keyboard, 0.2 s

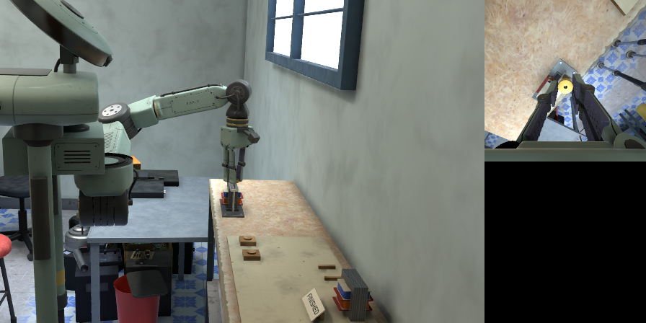R -2 409 1544, 0 100 0, -74 0 -68, 24. Base. Camera 531, 1 23 97, 100 -5 0

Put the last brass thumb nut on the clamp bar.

> f3 x4
